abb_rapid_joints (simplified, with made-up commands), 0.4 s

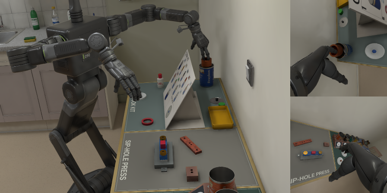R joints 112 56 -100 98 -102 69 -135, 537 -282 335, 0 1 -100, 100 0 0, 96, tips 15 -12 123, 21 106 124, 4 106 125, -13 107 122, -28 104 102. L joints 95 91 -96 94 82 -73 -17, 355 578 192, -32 32 -89, -89 24 40, 96, tips 13 10 124, 20 -104 124, 7 -132 119, -10 -40 66, -21 -39 59. Torso joints 387. Base. Camera 1399 -1220 925, -57 70 -43, 79 60 -8
T_ROB_R: MoveAbsJ [112.3,56.3,-100.2,98.3,-101.8,68.8,-134.8], v10, fine, tool0;
T_ROB_R: g_MoveTo 96.0;
T_ROB_R: Set_thumb [15.0,-12.0,123.1];
T_ROB_R: Set_index [21.1,105.6,124.2];
T_ROB_R: Set_middle [4.0,106.3,125.3];
T_ROB_R: Set_ring [-12.5,106.7,121.6];
T_ROB_R: Set_little [-28.1,104.4,102.2];
T_ROB_L: MoveAbsJ [94.6,90.8,-95.7,94.1,82.2,-73.0,-17.1], v10, fine, tool0;
T_ROB_L: g_MoveTo 96.0;
T_ROB_L: Set_thumb [13.2,9.7,123.7];
T_ROB_L: Set_index [20.1,-104.3,124.4];
T_ROB_L: Set_middle [6.9,-132.5,119.3];
T_ROB_L: Set_ring [-9.9,-40.2,65.7];
T_ROB_L: Set_little [-21.1,-38.7,59.5];
Set_torso [387.4];
Set_base [0.0,0.0,0.0];

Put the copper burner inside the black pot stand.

T_ROB_L: MoveAbsJ [90.7,90.1,-98.2,92.3,83.4,-66.7,-17.5], v100, fine, tool0;
T_ROB_L: Set_thumb [13.1,9.8,124.3];
T_ROB_L: Set_index [22.7,-86.4,128.2];
T_ROB_L: Set_middle [-6.9,-148.2,106.1];
T_ROB_L: Set_ring [-9.9,-40.3,65.6];
T_ROB_L: Set_little [-20.8,-39.3,59.8];
